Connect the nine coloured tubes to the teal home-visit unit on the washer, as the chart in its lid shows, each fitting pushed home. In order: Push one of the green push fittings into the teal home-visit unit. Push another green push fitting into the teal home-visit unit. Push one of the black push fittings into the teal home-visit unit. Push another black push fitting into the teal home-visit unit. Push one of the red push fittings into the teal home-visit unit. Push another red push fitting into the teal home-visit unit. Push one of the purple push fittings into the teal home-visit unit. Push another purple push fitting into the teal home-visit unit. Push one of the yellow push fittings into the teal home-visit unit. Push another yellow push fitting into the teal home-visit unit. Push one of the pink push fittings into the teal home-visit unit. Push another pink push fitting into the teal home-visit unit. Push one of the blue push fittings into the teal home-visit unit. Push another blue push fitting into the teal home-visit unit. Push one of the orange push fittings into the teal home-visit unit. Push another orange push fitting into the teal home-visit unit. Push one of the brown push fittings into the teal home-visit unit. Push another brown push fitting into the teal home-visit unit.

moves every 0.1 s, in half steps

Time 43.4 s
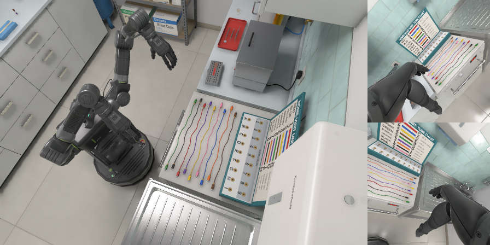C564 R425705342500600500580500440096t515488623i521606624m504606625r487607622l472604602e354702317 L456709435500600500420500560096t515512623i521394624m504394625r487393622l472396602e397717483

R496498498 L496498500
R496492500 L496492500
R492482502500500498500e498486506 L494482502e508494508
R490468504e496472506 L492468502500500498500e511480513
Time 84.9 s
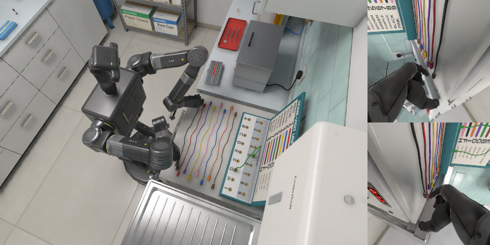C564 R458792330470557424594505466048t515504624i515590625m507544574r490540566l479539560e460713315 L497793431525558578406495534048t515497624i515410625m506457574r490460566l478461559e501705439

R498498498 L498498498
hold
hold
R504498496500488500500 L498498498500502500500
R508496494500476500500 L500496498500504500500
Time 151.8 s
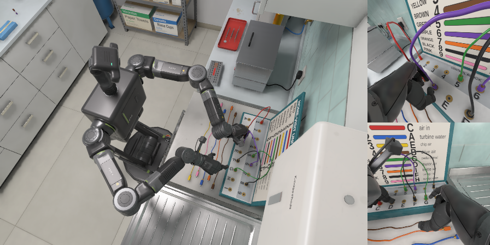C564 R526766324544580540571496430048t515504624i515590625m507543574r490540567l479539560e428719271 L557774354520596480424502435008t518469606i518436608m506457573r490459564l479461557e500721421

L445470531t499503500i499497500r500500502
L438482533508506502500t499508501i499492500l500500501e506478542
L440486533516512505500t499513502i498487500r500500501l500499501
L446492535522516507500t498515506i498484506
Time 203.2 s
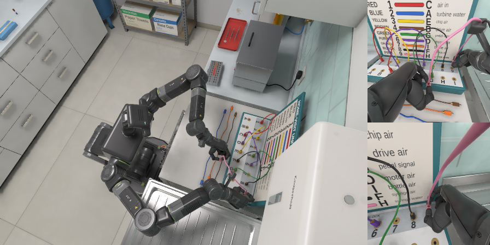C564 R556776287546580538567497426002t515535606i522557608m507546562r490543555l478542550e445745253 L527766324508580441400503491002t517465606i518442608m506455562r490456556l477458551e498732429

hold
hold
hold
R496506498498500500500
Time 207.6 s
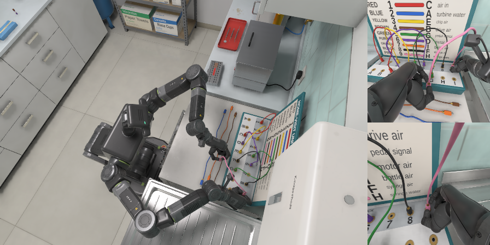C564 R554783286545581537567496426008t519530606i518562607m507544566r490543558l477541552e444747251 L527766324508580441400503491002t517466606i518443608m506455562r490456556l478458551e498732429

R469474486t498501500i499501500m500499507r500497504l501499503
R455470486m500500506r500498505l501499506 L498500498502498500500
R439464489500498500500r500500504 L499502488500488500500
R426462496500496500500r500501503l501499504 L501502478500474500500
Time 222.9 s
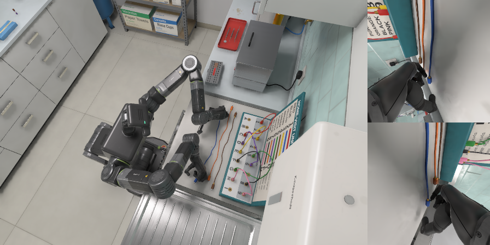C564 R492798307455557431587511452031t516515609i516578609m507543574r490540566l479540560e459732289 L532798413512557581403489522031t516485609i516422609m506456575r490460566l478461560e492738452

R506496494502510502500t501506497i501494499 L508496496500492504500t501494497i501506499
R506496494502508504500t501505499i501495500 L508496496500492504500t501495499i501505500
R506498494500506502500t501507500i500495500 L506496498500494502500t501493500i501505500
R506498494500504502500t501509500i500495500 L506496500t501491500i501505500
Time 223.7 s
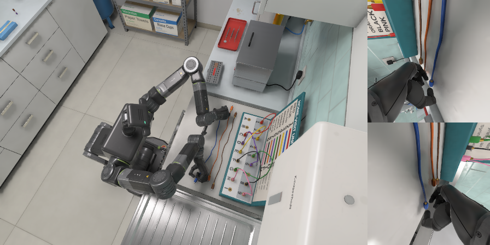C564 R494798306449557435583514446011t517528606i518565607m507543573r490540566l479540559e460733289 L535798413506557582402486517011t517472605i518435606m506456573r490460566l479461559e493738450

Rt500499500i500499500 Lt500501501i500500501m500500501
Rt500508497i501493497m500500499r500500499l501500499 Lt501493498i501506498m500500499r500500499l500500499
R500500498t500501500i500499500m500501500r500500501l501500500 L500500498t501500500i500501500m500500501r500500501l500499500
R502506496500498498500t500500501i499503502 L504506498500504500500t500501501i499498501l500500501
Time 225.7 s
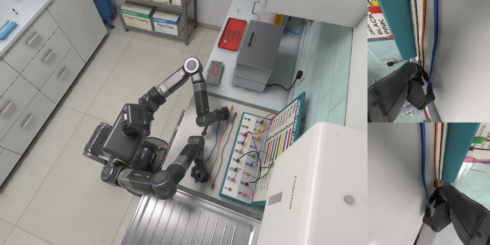C564 R495800305450557435584513447001t518535606i519559607m506543573r490540565l479539559e461735289 L537799413509557582403488519002t518466606i521442608m506456573r490460564l479461558e494739450

Rt502522486i504479485m500500497r500500497 Lt503478486i504521485m500500497r500500497
R498500500t502522485i504478485m500500497r500500497l501501497 L496502500t502477485i503522484m500500497r500500497l501499497
R498496498t503523485m500500497r500500497 L498498500500500500500i505522485m500500497r500500497
R496496498496500492500m500500497r500500497l500500498e502504500 L498496500498500492500t502476484m500500497r500500497l500500498
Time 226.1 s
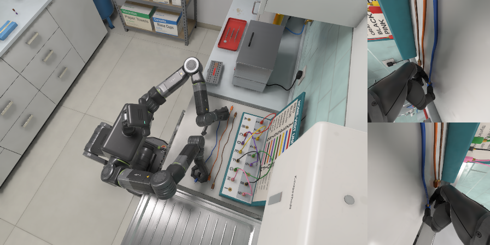C564 R495800305450557435584513447001t519535607i518558608m506543569r490540561l479540555e461734289 L537800413509557582403487520001t519466607i518443608m506456569r490460561l479460555e494739450

R496496498491500484500t502523484m500500497r500500497l500500498 L496496500497500482500m500500497r500500497l500500498
R496496500489500483500 L496496500497500480500
R496496498491500486500m500500497r500501497l500501498 L496498500497500484500t502478484i505520485m500500497r500499497l500499498
R498498498494500492500t501519487i504482488m500500497l500501498 Lt501480486i504518487m500500497l500499498
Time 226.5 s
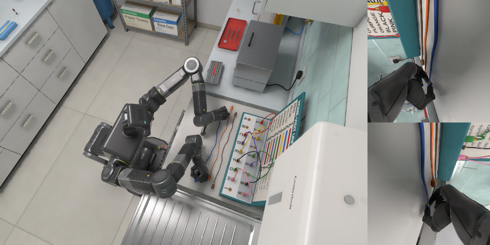C564 R495799305456558431585500447001t519535607i518558608m506543565r490540558l479540553e461734290 L537799413516558580402499520001t519466607i518443608m506456565r490460558l479459552e494740451

R498498498t500515490i503486491m500500497r500501498l500501498 L496498500500500496500t500484490i503515491m500500497r500499498l500499498
Rt499511493i502490494m500501498r500501498l500501498 Lt499489493i502511494m500499498r499499498l500499498
Rt499510493
Rm500502499r499502499 Lt500489493m500499499r499498500
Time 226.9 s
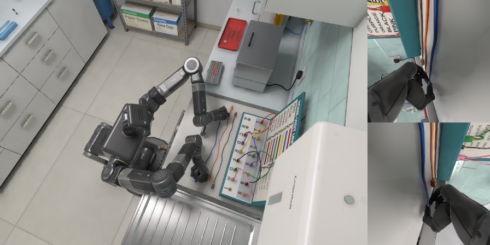C564 R495799305456557431585500447001t519535606i518558608m506544563r490542555l478542550e461734291 L537800413516558580402500520002t518466607i518443608m506455563r490459555l478458550e494740451

Lr500498500
Rt499509495i502491495 L498498498t500490494i502509494
R498504500t499506497i501493497 L498502498t500493496i502507496
R498510500t500505497i501495497 L498508498t499495497i501506497
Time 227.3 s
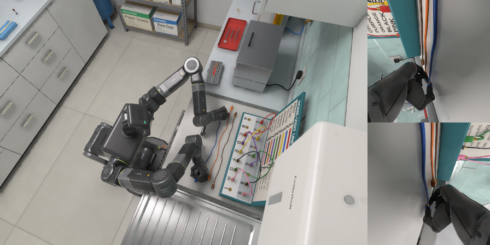C564 R495800305456557431585500447002t517535606i518558608m506546562r490543555l478542550e461734291 L537800413516558580402500520002t518466606i519442608m506455562r490457556l478458550e494740451

R498512498t500503498i501496498 L498512500i501505497
R498514498 L500514500t501495498l500500501e504500494
R498512498 L500514500
R498514498 Lm500500501
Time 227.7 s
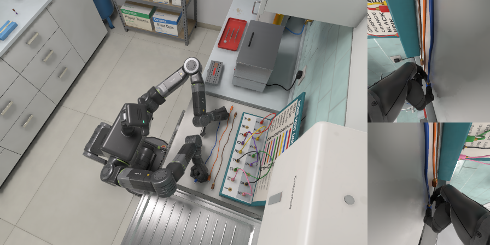C564 R495801305457557431584499447002t516535605i518559607m506546562r490543555l478542550e462735291 L536800413517557580402501520002t516466606i518442608m506455562r490457556l478458551e494740450

L500514500
hold
hold
Rt502509496i502490495m500499502r500500502l500500502 Lt502490495i502511495m500500501r500501501l501500501
Rt504517491i504483490m500499503 Lt504482489i504518489m500501502r500501502
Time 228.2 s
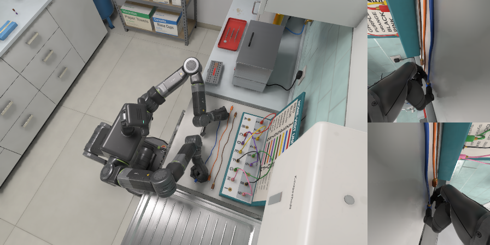C564 R495801305457558431584499446002t516535605i518559607m506545563r490543557l478542551e462735291 L536801413517558580402502520002t516466606i518442607m506455563r490457556l478458551e494740450

Rt505523486i505478485m500499502 Lt504476484i505523484m500500501r500500501
Rm500500499l501500500
R500506500t504523485i505477484r500500499l501500499 L498508498t505475484m500499499r500499499l500500499
R500498498 L498500498
R500486498506500498500l500500499 L500488498496500502500m500500499
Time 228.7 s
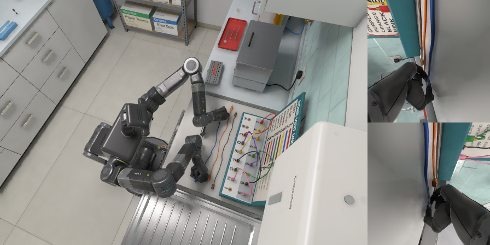C564 R495800305456557431584500446001t516535606i519558608m506545563r490543557l478542551e462735291 L536800413517558580402501520002t516466607i518443608m506455564r490457557l478458551e494740450

R498472494510500492500e479468485 L498474494488498501500
R493454488517502485500t504522485i504479485r500501499 L495454486476496499500
R489446483525502479500t503519488i503482488m500501499r500501498l500501499 L489444479468494498500t503479485i504520485m500500499r500500499
R490446470529504477500t503514491i503486491m500501498 L488444471464492498500t503483489i503517489m500499498r499499498l500499499
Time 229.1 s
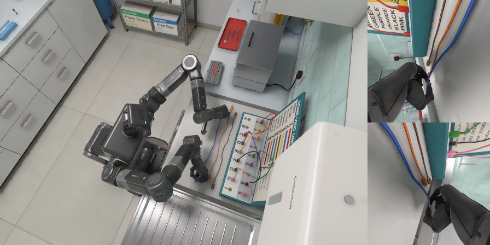C564 R495793303462569438584498446001t517535606i519558608m506545563r490543556l478542551e456728284 L536794410515569571402504517002t517466607i519443608m506455563r490457556l478458551e490739455

R492452462529504477500t502511494i502489494 L488450461464492500500t502487492i502513492
R492456456529504477500 L490454452462492500500t502488493i502512493r500500499e492486500
R488456453529504477500m500500501 L487456447462492498500m500501501e496484492
R485458449529504477500 L483456443464492498500e497482490
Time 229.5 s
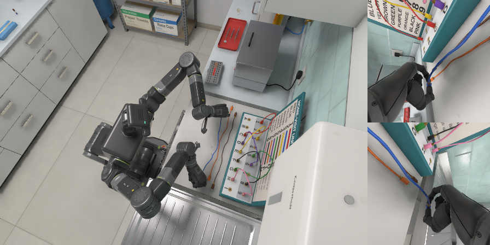C564 R494785296473585455582495443001t517535606i522557608m506546561r490543555l478543550e444724268 L534785401512585551401508510002t517465606i522443608m506454561r490456555l478457550e488736456

R485460445531504476500 L481460437462492498500
R485464443529502477500 L480462431462492498500
R485464441529502477500 L478466427462492500500
R485468439529504477500 L476466425462494500500
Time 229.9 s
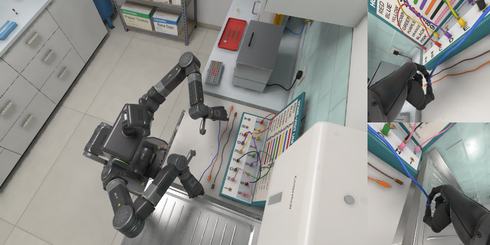C564 R492778285488596474580494440001t517535606i523557608m506546562r490543555l478543550e428726251 L530778386511596528401511502001t517465606i522443608m506455562r490456555l478457550e489733452

R485470439529504477500 L476468423462492498500e507482472
R485472443529504477500 L476472421462492498500e506482470
R487474447529504477500 L476474421464492498500
R487478451529504477500 L476478423462494498500
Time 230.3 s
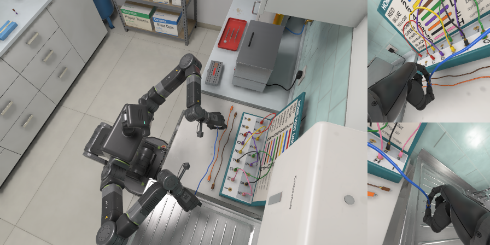C564 R490772274504600495577494437001t517535606i523557608m506546562r490543555l478543550e411734238 L526772369511599502401511493001t517465606i522443608m506455562r490456555l478457550e491730446

R490480454529502475500 L478480425462494498500
R492482462529502475500e430544467 L476482427462492500500
R494484468529504477500 L476484429462492500500
R497486478529504477500 L478486431462492498500e509494474
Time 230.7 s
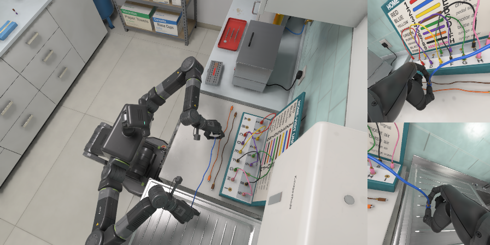C564 R489768267521597515575494434001t517535606i523557608m506546562r490543555l478543550e398743231 L521768353513597477402509485001t517465606i522443608m506455562r490456555l478457550e493729440

R501490484529504477500 L479490435462494498500
R504492496529504477500t503511494i498489493r500500501l501499501 L479490441462494498500
R506494504527504477500 L481494449462494498500
R509496514525502479500 L486498461466494500500t503488494i499512492r500500501l501501501
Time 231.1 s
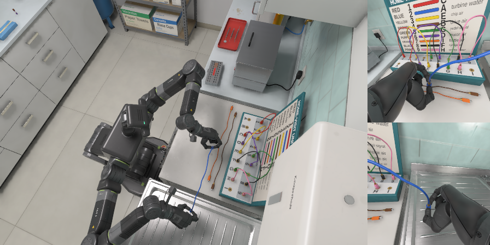C564 R490767266537587532572495431002t519534606i518558608m506546562r490543556l478542551e390750228 L517766339516587453403506479001t517465606i522443608m506455562r490456555l478457550e495729435

R509498518519502483500 L488498471474494499500
R507498514513500489500 L493498484484496499500
L496498496
hold
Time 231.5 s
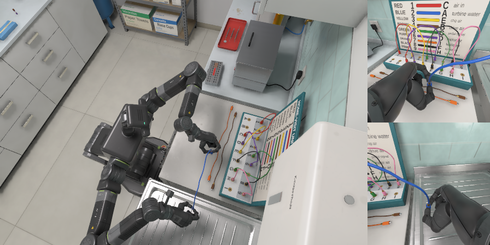C564 R492767268544580541571497430002t519535606i518557608m506546562r490543556l478542551e388753227 L516766334517580443403504475001t518466606i523444608m506455562r490457556l478458551e496730433

Rt500512494i502490494
hold
hold
hold
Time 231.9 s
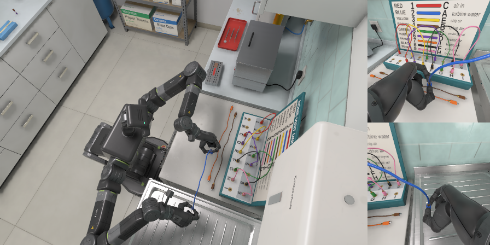C564 R492766268544580541571497430002t518535606i518557608m506546562r490543556l478542551e388753228 L516766334517580443403504475001t518466606i523444608m506455562r490457556l478458551e496730433

R498496506 L500498506
hold
hold
hold
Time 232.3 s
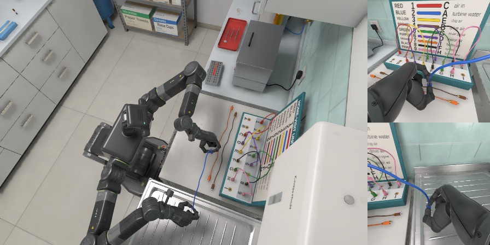C564 R492766268544580541571497430002t518535606i518557608m506546562r490543556l478542551e388753228 L516766335517580443403504475001t518466606i523444608m506455562r490457556l478458551e496731434

hold
B500502500
B500509500
B500519500
Lt503488494 B500530500
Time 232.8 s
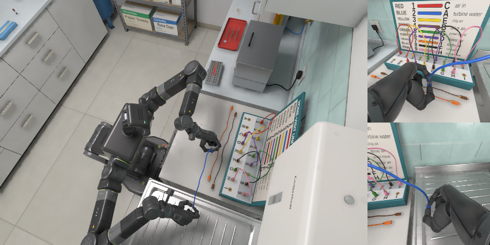C564 R493767271544580541571497430002t518535606i518558608m506546562r490543556l478542551e389753231 L517766337518581444403504475001t518466606i523444608m506455562r490457556l478458551e497731437

B500540500
B499550500
B499558500
L498498504 B499563499
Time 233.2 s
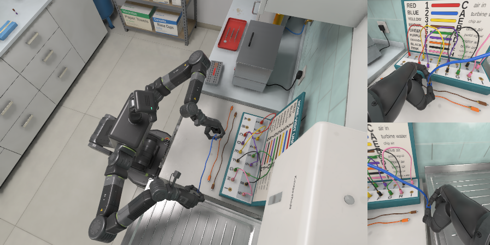C564 R500766290544580541571497430002t518535606i518558608m506546562r490543556l478542551e396752249 L524766356517581443403504475001t519466606i523444608m506455562r490457556l478458551e504731456

B500567499
B500571500
B500571500
B499572500
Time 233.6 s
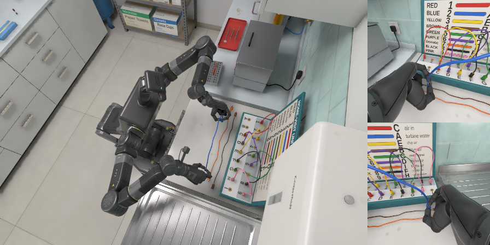C564 R510766316544580541571497430002t518534606i518558608m506546562r490543556l478542551e405753276 L534766383517580443403504475001t519466606i523444608m506455562r490457556l478458551e514731482

B499569500
B499564500
Rt499512494 Lt504488494i498512492 B500556500
B500550499
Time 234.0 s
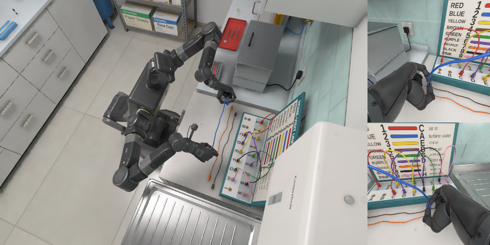C564 R518766342544580540571496430002t518535606i518558608m506546562r490543556l478542551e414753301 L542766408517580443403504476002t519466606i522444608m506455562r490457556l478458551e523731507

B500540500
B499531500
Li501511493 B499520500
B500509500
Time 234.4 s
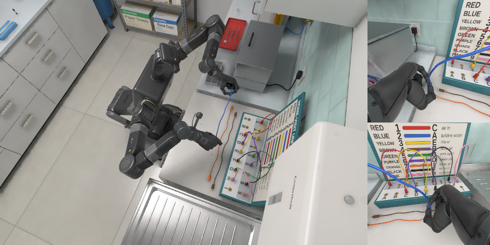C564 R523766355544580540571496430002t516535606i518558608m506546562r490543556l478542551e418753314 L547766421517580443403503476002t521466607i521444608m506455562r490457556l478458551e527731520

hold
Li497512491
hold
hold
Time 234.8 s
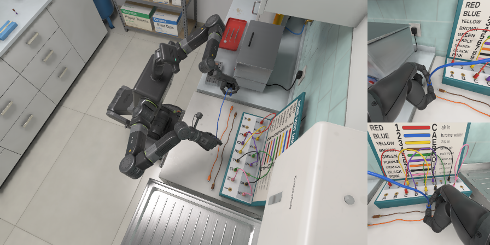C564 R523767354544580541571497430002t516535606i518558608m506546562r490543556l478542551e419753314 L547766421517581443403504476002t520466607i521443608m506455562r490457556l478458551e527731520

Li500511493
hold
hold
hold
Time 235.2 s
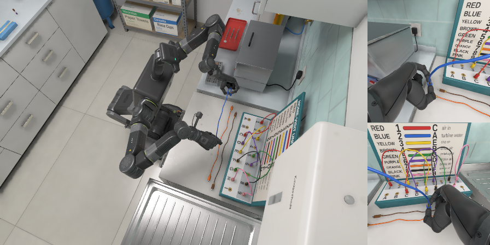C564 R523766355544580541571497430002t516535606i518558608m506546562r490543556l478542551e419753314 L547766421517580443403504476002t521466607i523444608m506455562r490457556l478458551e527731520

Lt501488493i498512492
hold
hold
Li501511493
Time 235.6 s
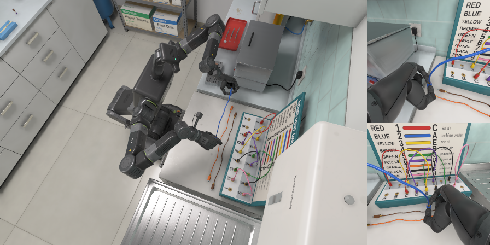C564 R523766355544580541571497430002t516535606i518558608m506546562r490543556l478542551e419753314 L547766421517580443403504476002t520466607i520444608m506455562r490457556l478458551e527731520

L500498500
R504496510 L505494488
R513496519 L515492473
R523496529 L526492455
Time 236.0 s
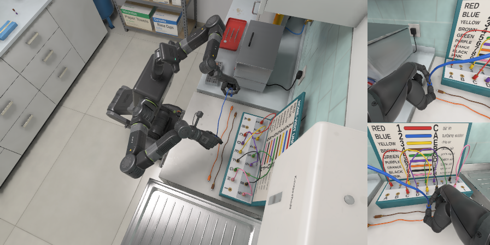C564 R524766356544580541571497430002t516535606i518558608m506546562r490543556l478542551e421752314 L549765418517580443403504476002t520466606i522444608m506455562r490457556l478458551e528730517

R530496535 L535496442
R538496540 L547506432e515506433
R544496546 L558516425t501486493i499513492e514510427
R546498548 L562526427t502484491i500515490
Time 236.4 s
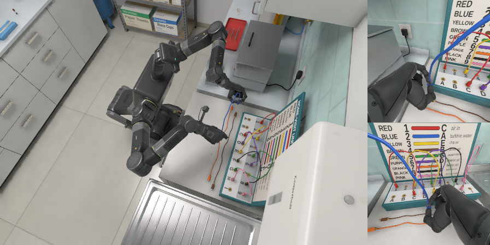C564 R532766363544580541571497430002t516535606i518558608m506546562r490543556l478542551e430747316 L558767405517581444403503476002t520466606i521444608m506455562r490457556l478458551e531731504

R546498546 L565532431t502481489i501516489
R542498536500502500500 L557532445t502479487i504518488
R536498530 L548530456t502476485i505519486
R527498521 L536524468t502474482i505521483e504516462
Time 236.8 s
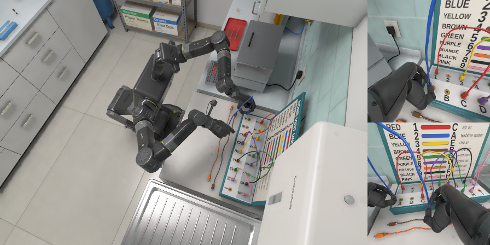C564 R541766371544580540571497429002t516535606i518558608m506546562r490543556l478542551e441743320 L570774392517581444403503476002t520466607i518443608m506455562r490457556l478458551e534737492

R521500513 L525518477e503512472
R512500507 L513506489
L504502498t502476483i505521484
Lt501480487i504518488m500499499r500500499l500499499
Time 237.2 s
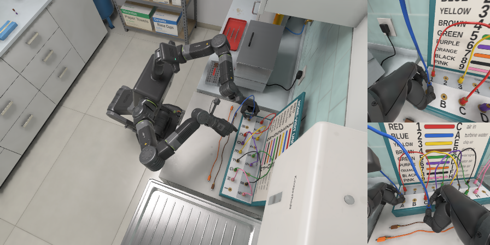C564 R544767372544580540571497429002t516535606i518558608m506546562r490543556l478542551e445742321 L574776388517581443403504476002t520466607i519443608m506455562r490457556l478458551e534739489

Lt501484490i503514491r499499498
Lt500488493i502510494
Lr499500500
L500506504502500500500m500501501r500501501l500501501
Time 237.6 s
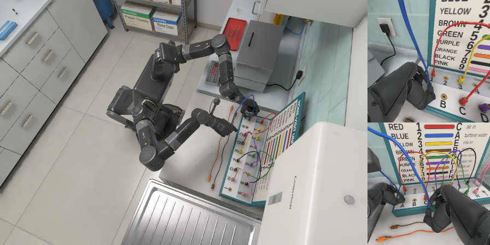C564 R544767372544580540571497429002t516535606i518558608m506546562r490543556l478542551e444742321 L574777388517580443403504476002t520466607i518443608m506454561r489456555l478457550e534739489

L498516508508500500500
L498520508
L498518504504500500500
L500516502
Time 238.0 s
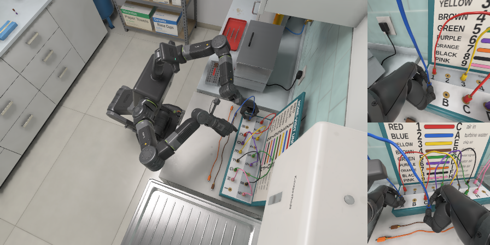C564 R544767372544580540571497429002t516535606i518558608m506546562r490543556l478542551e444742321 L574780389517583446403505476002t520466607i518443608m506455562r490457556l477458551e534740488

L498510502
L498506502
L498508502t499487493i502512493l501500500
L498512502t499485491i503514491
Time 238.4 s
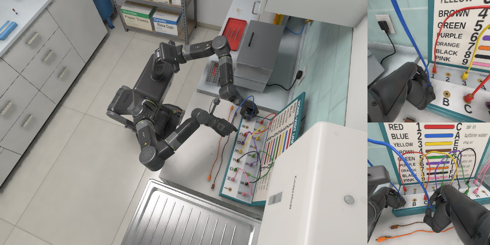C564 R544767372544580540571497429002t516535606i518558608m506546562r490543556l478542551e444742321 L574782389518583446403505476002t520466606i519443608m506455562r490457556l477458551e535741488

L498514502t499482490i503516489
Lt500480488i503519487
L500514502t501478486i504521485
Lt501476484i505522483
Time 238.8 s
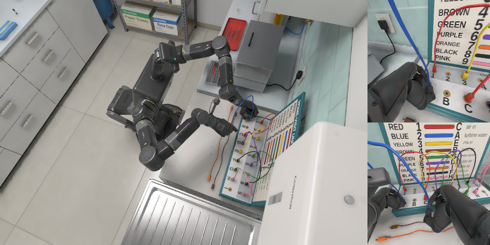C564 R544767372544580540571497429002t516535606i518558608m506546562r490543556l478542551e445742321 L574783389518582446403505476002t520466606i519443608m506455562r490457556l478458551e535741488

L498512502t501475483
Li505523483
hold
hold
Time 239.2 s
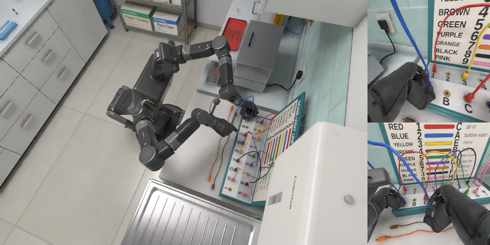C564 R544767372544580540571497429002t516535606i518558608m506546562r490543556l478542551e445742321 L574783389518582446403505476002t520466606i519443608m506455562r490457556l478458551e535741488

L498516502
L498520502
L498526502
L498530502
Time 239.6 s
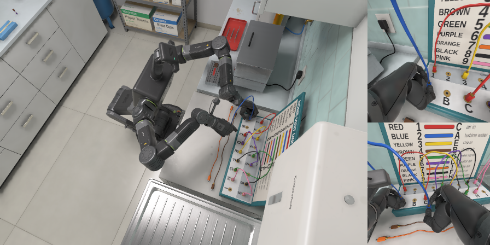C564 R544767372544580540571497429002t516535606i518558608m506546562r490543556l478542551e445742321 L574783389518582446403505476002t520465606i519443608m506455562r490457556l478458551e535742488

L498532500
L500526500
L500526498
L500528498
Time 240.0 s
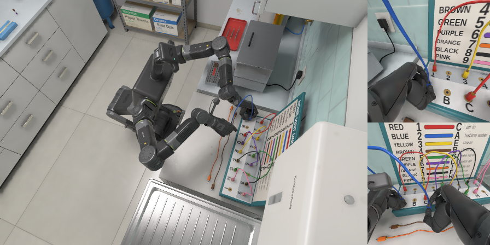C564 R544767372544580540571497429002t516535606i518558608m506546562r490543556l478542551e445742321 L574784389518582446403506476002t520466606i519443608m506455562r490457556l478458551e535743488

hold
hold
Rt501511494i502488492 L500516500t500487493i502513493e500500494
Re498494502 L498506502t500500501i500501500e498492496
L498502502t499501500i499499500
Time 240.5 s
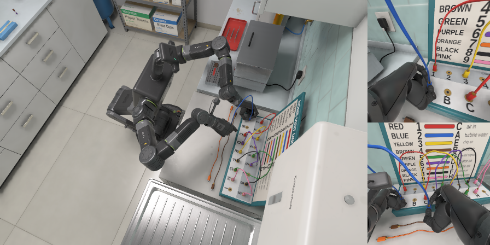C564 R544767372544580540571497429002t516535606i518558608m506546562r490543556l478542551e445743321 L574785390518582446403505476002t522466606i521443608m506455562r490457556l478458551e535742488

L498498500t499502500i499498500
Lt499502500i499497500
R496494504 L496494502t500503500i499497500
L496492502t500503500i499497500
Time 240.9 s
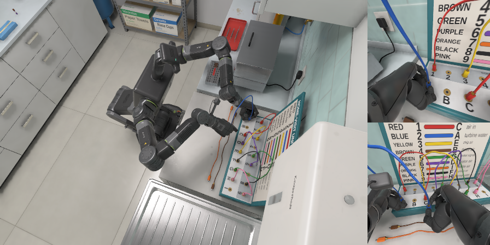C564 R544766372544580540571497429002t516535606i518558608m506546562r490543556l478542551e444742321 L574785389517583447403505476007t520469606i518440608m506455562r490457556l478458551e535741488

R500498504 L496490504t499501500i500497500m500501505r500501502l500501501
R510500503498504500500 L495486512t498499500i500498500m500501506r500502506l501502505
R524502505498510500500 L489480523t498499500m500500506r500501504l501501504
R538504508500520500500 L482472533m500500506r500501503l501501503
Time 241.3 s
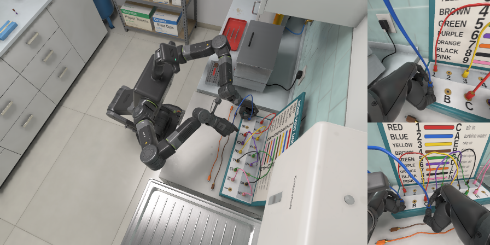C564 R546767372545580539569496427002t516535606i518558608m506546562r490543556l478542551e447741322 L572782391517583447403505476008t519469606i518437608m506456568r490459560l478460555e535740490

R547504510500528500500 L472468541498502500500t499503500i499497500m500500505r501502504l501502503
R550504507500532500500 L456464546498508502500t499505500i499495500m500500504
R552506507500536500500 L442462549498514502500i499496500m500500502r500501503l500500502e493482562
R550508505500538500500 L430462544496516500500l500500501e489480561
